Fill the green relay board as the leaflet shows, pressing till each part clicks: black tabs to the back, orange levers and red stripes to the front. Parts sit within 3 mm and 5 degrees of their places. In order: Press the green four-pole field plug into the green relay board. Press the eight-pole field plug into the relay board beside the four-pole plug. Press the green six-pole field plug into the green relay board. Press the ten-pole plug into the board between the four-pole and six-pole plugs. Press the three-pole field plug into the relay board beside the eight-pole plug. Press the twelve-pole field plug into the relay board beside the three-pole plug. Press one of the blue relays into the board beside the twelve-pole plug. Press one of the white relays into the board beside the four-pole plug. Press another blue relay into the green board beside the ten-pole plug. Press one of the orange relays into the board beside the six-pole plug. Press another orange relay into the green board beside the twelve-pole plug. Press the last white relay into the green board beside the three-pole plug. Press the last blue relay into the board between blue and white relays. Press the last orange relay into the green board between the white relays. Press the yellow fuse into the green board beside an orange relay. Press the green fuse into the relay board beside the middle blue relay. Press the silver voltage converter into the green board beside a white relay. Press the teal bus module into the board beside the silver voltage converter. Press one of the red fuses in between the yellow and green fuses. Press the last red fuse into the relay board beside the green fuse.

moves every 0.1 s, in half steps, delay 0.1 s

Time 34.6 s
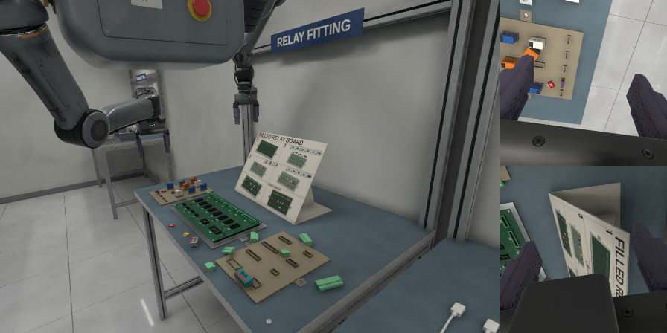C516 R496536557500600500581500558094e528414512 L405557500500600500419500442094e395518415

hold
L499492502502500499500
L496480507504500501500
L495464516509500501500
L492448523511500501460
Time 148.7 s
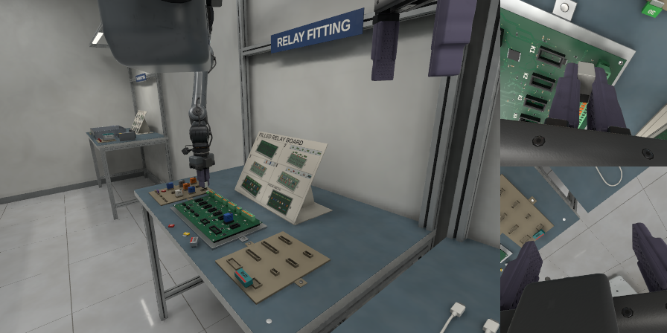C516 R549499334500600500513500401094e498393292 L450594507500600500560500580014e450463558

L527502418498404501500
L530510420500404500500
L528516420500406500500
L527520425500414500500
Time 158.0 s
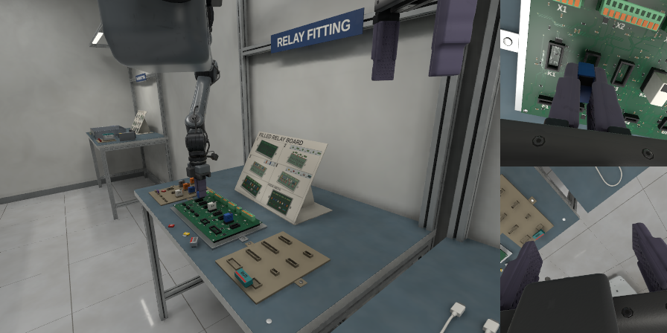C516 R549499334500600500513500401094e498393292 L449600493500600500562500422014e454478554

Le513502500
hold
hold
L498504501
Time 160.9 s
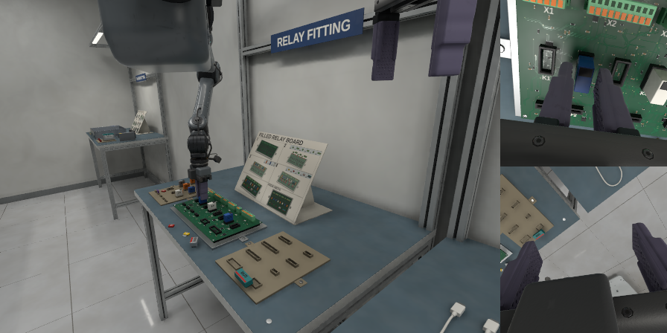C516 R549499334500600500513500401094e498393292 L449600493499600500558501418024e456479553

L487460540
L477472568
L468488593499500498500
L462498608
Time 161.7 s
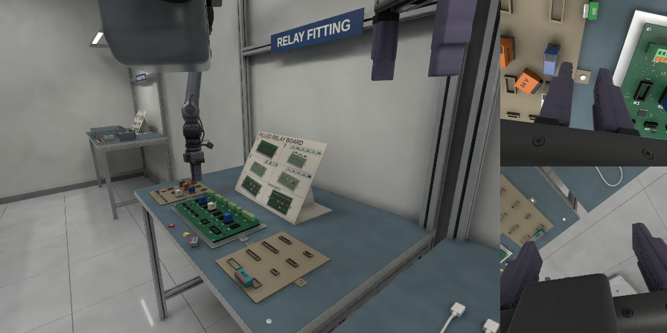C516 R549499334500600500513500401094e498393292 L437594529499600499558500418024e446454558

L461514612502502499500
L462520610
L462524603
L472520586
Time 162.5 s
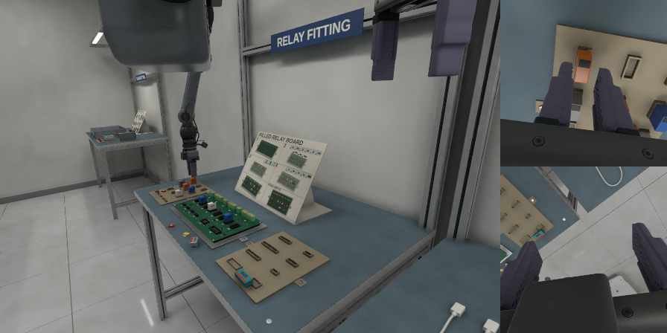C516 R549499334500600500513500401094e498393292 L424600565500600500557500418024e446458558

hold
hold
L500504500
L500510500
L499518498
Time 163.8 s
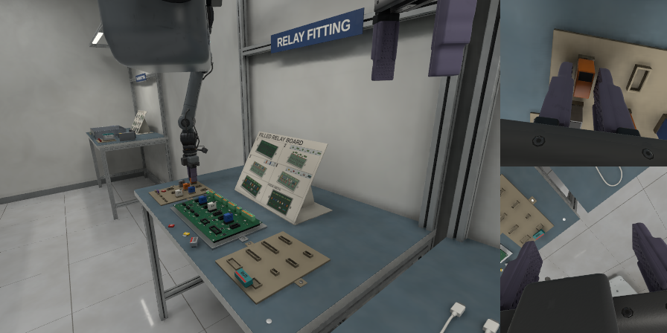C516 R549499334500600500513500401094e498393292 L424607565500600500558500418024e447466557

hold
hold
hold
L500492500
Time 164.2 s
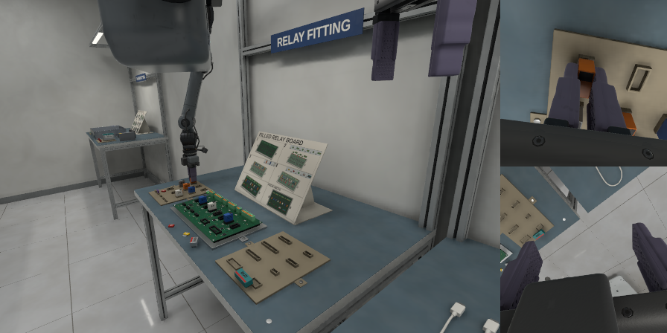C516 R549499334500600500513500401094e498393292 L424607565500600500558500418014e447466557

L501480496
L506466479
L515458460
L523458432
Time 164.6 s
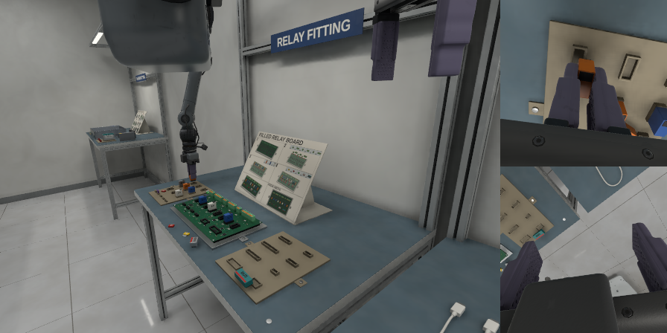C516 R549499334500600500513500401094e498393292 L425602562500600500558500418014e446461558

L527464410
L531474396
L534482391
L533488390
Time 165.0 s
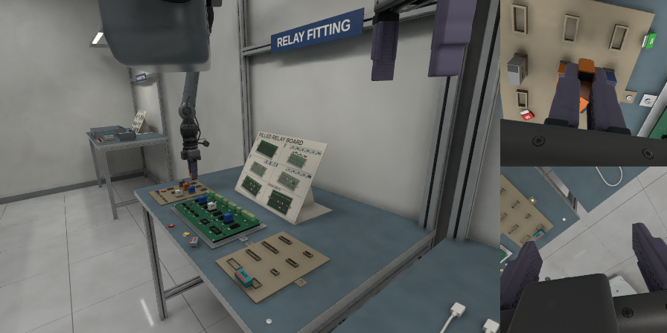C516 R549499334500600500513500401094e498393292 L431594541500600500558500418014e445452558

L533494390
L534504391
L531510395
L529520403
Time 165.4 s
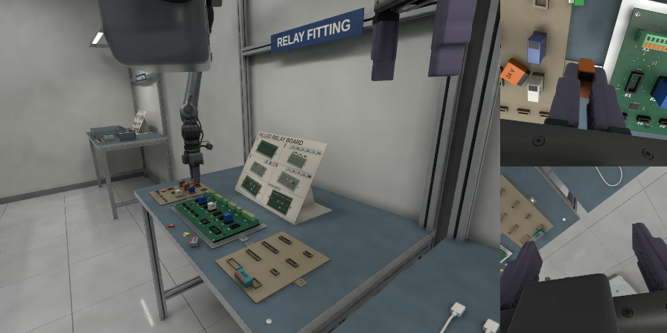C516 R549499334500600500513500401094e498393292 L439594517500600500558500418014e446457558

L525526417e523572487
L519524444e523558487
L510518472
L501510491
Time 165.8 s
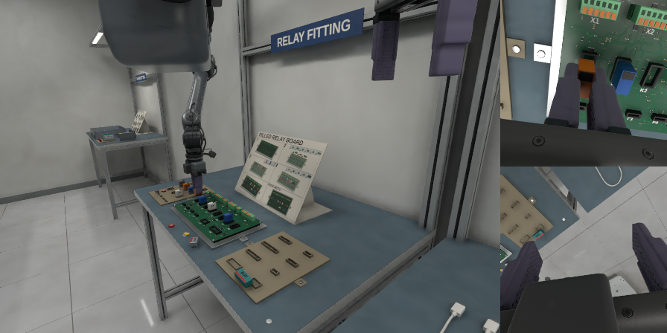C516 R549499334500600500513500401094e498393292 L444599501500600500558500418014e451471556

hold
hold
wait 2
L499504498
L499508498
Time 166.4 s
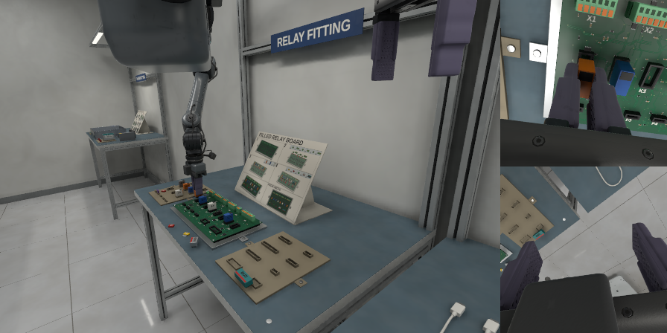C516 R549499334500600500513500401094e498393292 L444600501500600500558500418014e451473555

L500512500
L500516500501500498500
L500516500
L500516500500500500500
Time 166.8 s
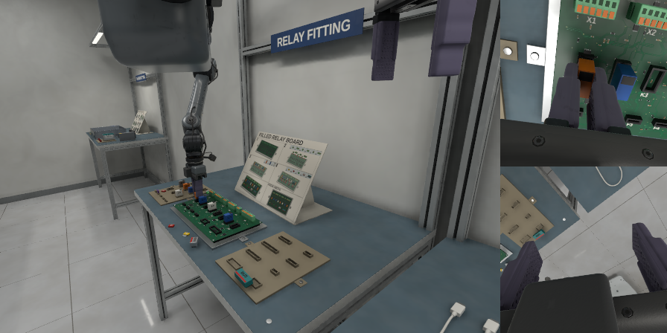C516 R549499334500600500513500401094e498393292 L444602501501600500558500418014e452476555

L500518500
L500518500
hold
L500512500
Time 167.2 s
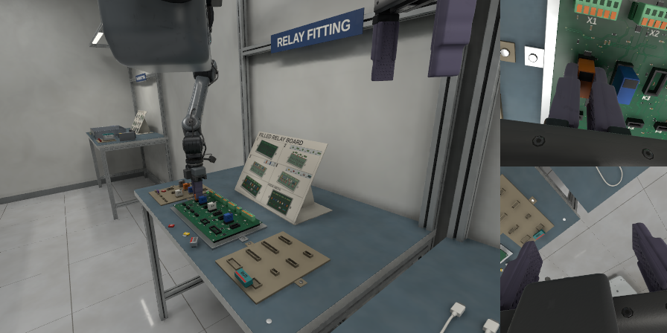C516 R549499334500600500513500401094e498393292 L443604500500600500558500419014e452477554

L500506500
L500500500
L500498500
hold
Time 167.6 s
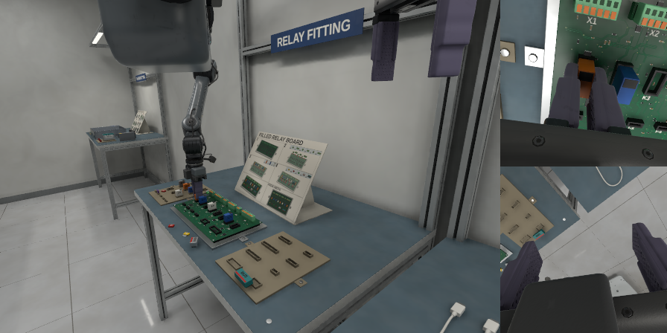C516 R549499334500600500513500401094e498393292 L443603500500600500558500418014e452477554

hold
L500498500500500500512
hold
hold
hold
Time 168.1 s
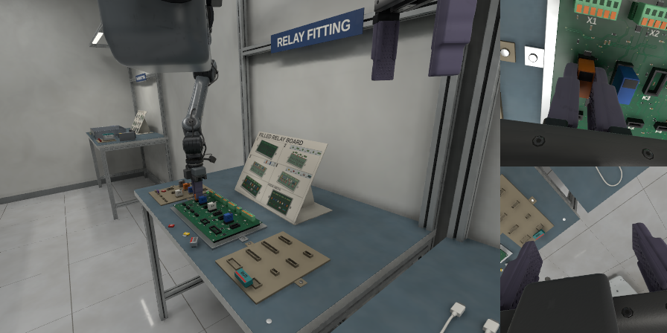C516 R549499334500600500513500401094e498393292 L443603500500600500558500418022e452477554

hold
hold
L500496500
L500486500
L499474502500498500500
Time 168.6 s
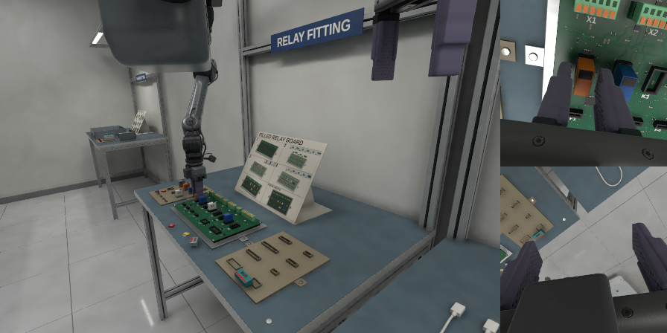C516 R549499334500600500513500401094e498393292 L443602500500600500558500418026e452476554

L497460505498496501500
L486460517490486501504
L471470534479468500500
L453486552468452504510
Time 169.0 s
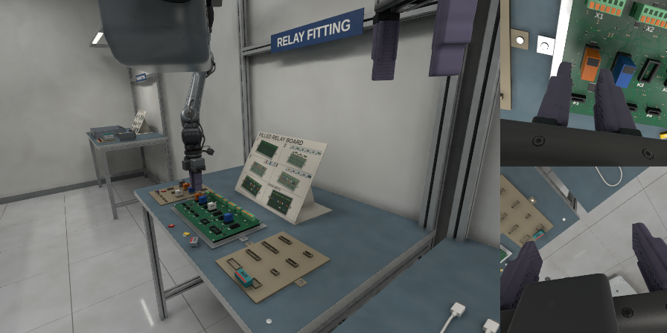C516 R549499334500600500513500401094e498393292 L441595503500600495565496424026e449468557

L442502564461440508500
L438514571455436511500
L436520572453436516500
L441522568456442520500
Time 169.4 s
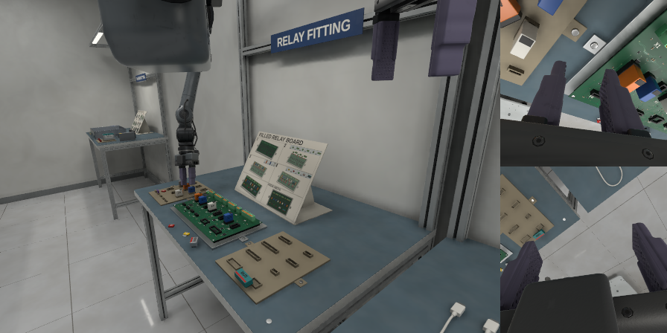C516 R549499334500600500513500401094e498393292 L428596518503594465592484464036e446458558

L448526562461450522500
L456526553465458521503
L466522540472468517500
L475516527481478514500
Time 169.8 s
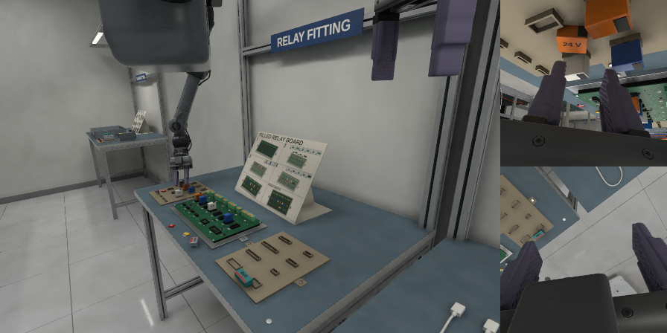C516 R549499334500600500513500401094e498393292 L418601531506580441600495503036e445472555

L487508512490490507500
hold
hold
hold
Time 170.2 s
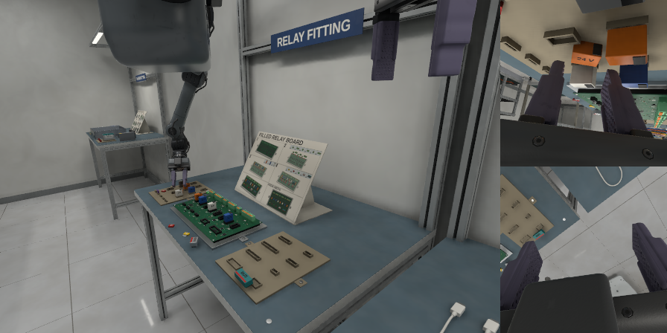C516 R549499334500600500513500401094e498393292 L415603533507576436599500510039e441480551

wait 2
L501506496
L500512492
L500520487500498500500
L500522487
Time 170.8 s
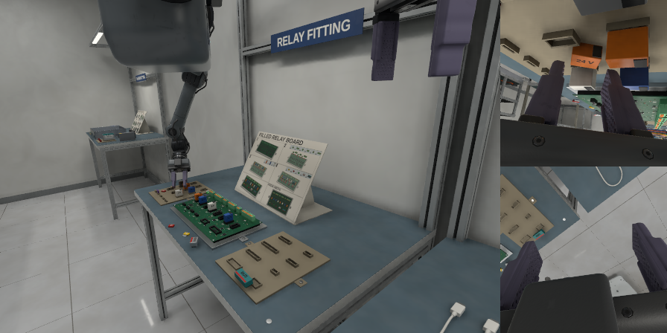C516 R549499334500600500513500401094e498393292 L415604532507576436600500510039e441481551

L501518489
L502512493
hold
hold
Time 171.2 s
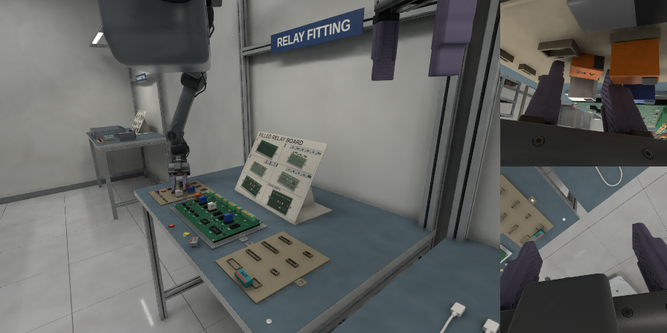C516 R549499334500600500513500401094e498393292 L415608530507576436599500511039e440485549

L500500500501500502461
hold
hold
hold
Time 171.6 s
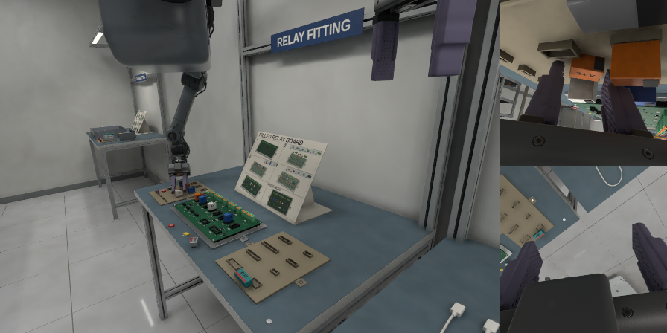C516 R549499334500600500513500401094e498393292 L415608530507577436599501511039e441485549

hold
hold
hold
hold
hold
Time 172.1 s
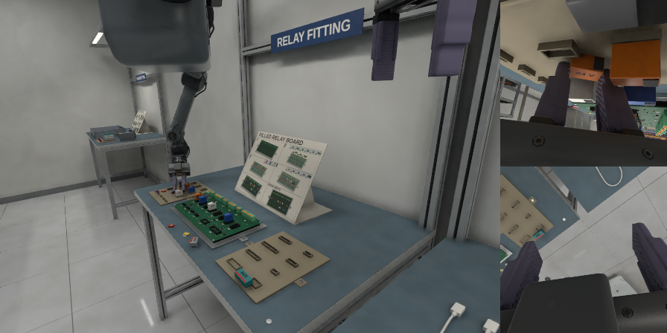C516 R549499334500600500513500401094e498393292 L415608530507577436599501511028e441485549

hold
L500498500
L500488500
L501474502
L501446502
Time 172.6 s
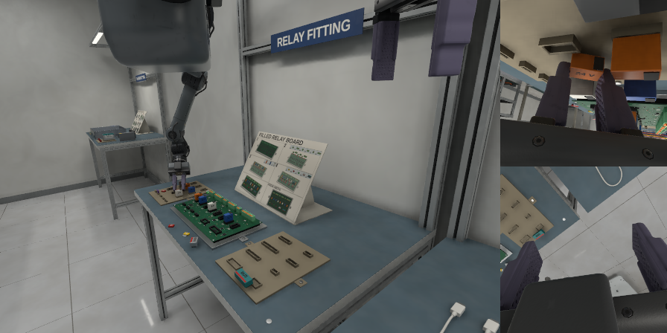C516 R549499334500600500513500401094e498393292 L415606529507577436599501511028e441483550

L500426500
L501430502
L499448498
L499472496
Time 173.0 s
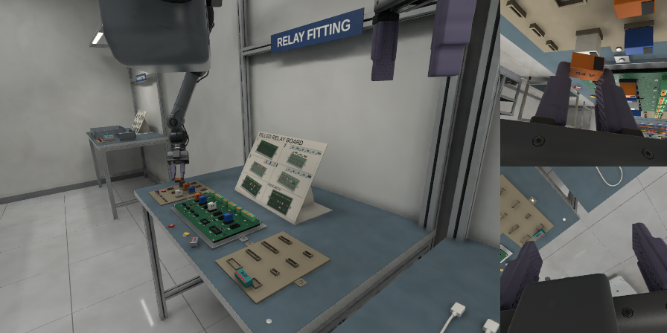C516 R549499334500600500513500401094e498393292 L415592530507577436599501511028e444469556

hold
L500500500
hold
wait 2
B501498498
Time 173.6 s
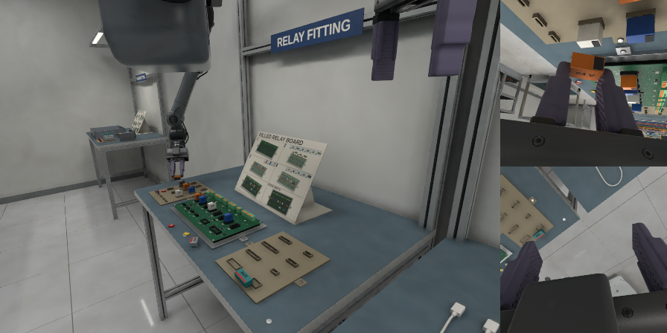C516 R549499334500600500513500401094e498393292 L415590530507577436599501511028e444465556

B503490494
B506479488
B510469483
B513460478
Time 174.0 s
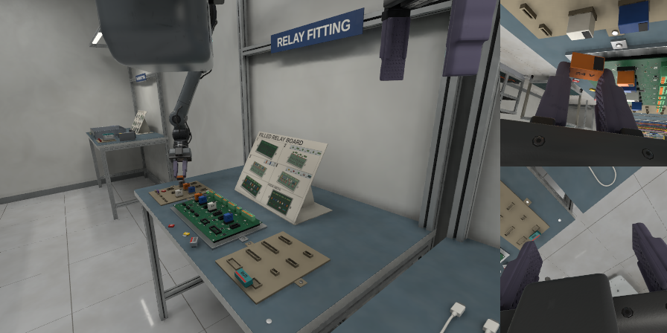C516 R550499326500600500510500401094e498393287 L421590525505577436600501508028e448465552

B515452473
B516446469
B517441467
B518439466
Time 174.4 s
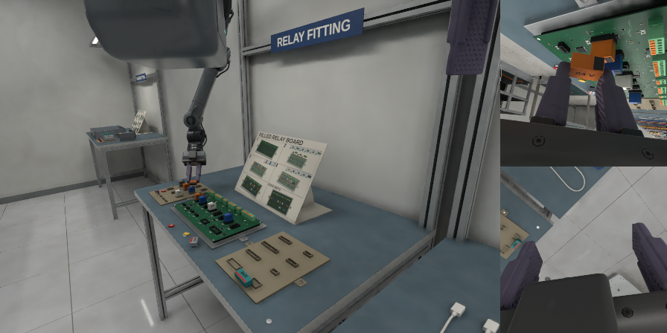C516 R551499296500600500502500400094e496393264 L440590506499577436600501499028e468465533

B518439465
B518440466
B517443468
L500500500499500498500 B515448471
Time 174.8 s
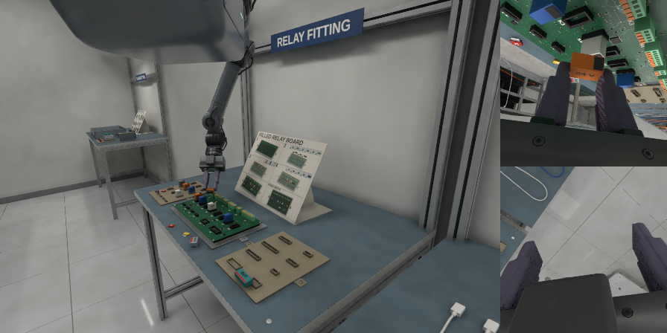C516 R549499261500600500491500400094e491393234 L461590481492577436599501489028e492465505

B513456475
B511464479
B509473484
B505483490
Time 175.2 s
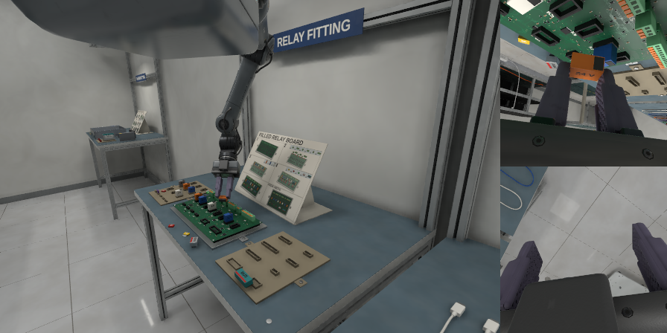C516 R546499236500600500484500401094e485393213 L474590462488577437598500481028e508466482

hold
hold
hold
hold
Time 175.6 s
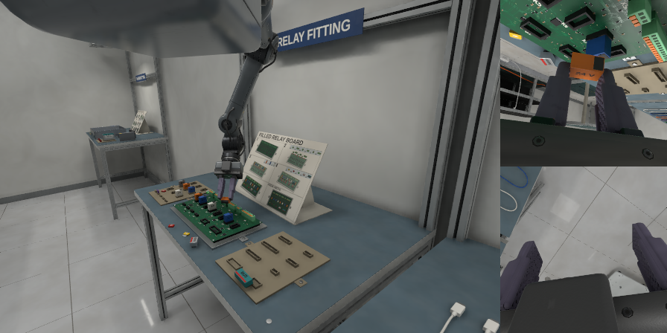C516 R545499233500600500483500402094e483393208 L476590460488577437598500480028e511466477

hold
hold
hold
L506502486508498506500
L513502467518494511500
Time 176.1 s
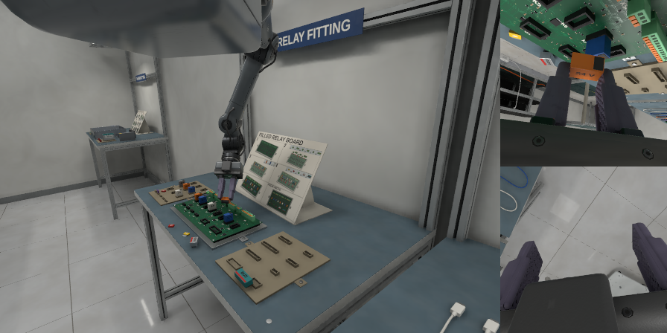C516 R545499233500600500483500402094e483393208 L476590460488576437598500480028e511466477

L522504441534490521500
L524506422547486530500
L528506414555484531500
L526508419562482531500
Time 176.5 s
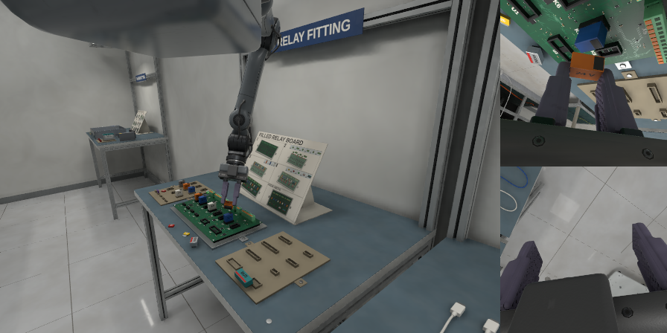C516 R545499233500600500483500402094e483393208 L480591448480587455598518491028e513455478

L522510435565480528500
L521512452567480521500
L515512474567482515500
L510512491566482511500
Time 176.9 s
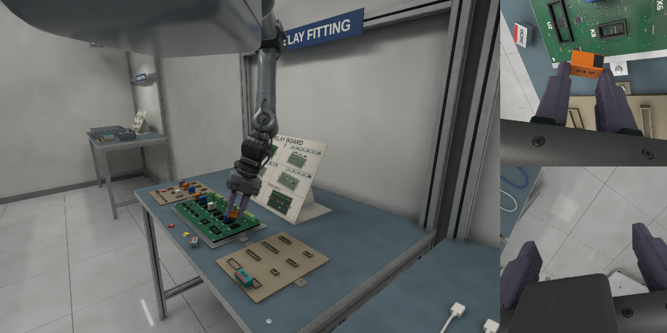C516 R545499233500600500483500402094e483393208 L485593433464593496591536519028e517463476

L505516511569482506500
L502520529574482503500e553634415
L498524536573484499500e551626401
L497526539568488496500e550606395
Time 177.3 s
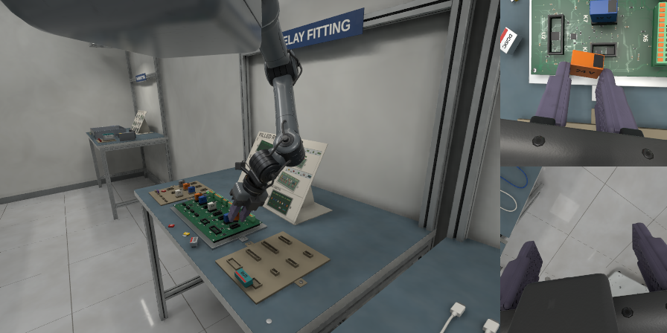C516 R545499233500600500483500402094e483393208 L486596435457583537585523547028e527488464

L495522533549492498500e537574416
L499516519529496498500e522542447
L499508511514498498500e509520474
Le503506491
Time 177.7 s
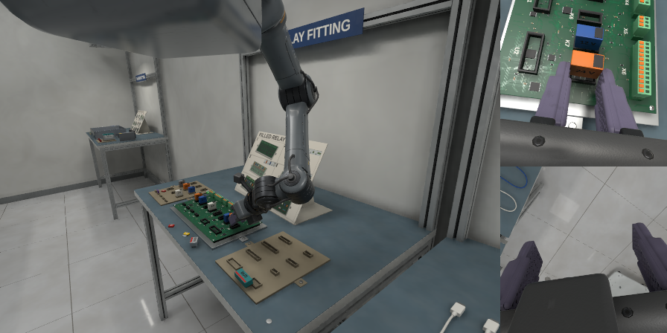C516 R545499233500600500483500402094e483393208 L485601442456565561582502557028e535504447

hold
hold
L499504498
L499508498502498501500e509504487
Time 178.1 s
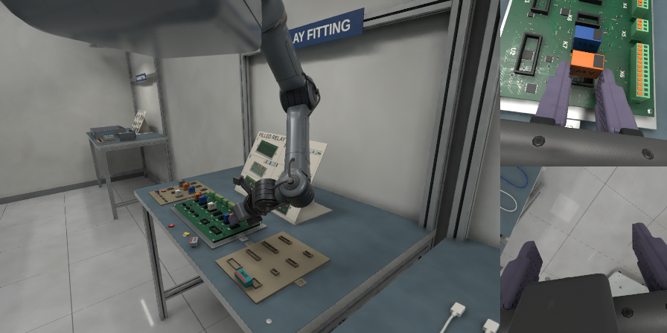C516 R545499233500600500483500402094e483393208 L485601442456564563582500558028e536505446

L501512498e513506481
L503514497e511508482
L499512498e510506486
L500510500500500500500e509504489
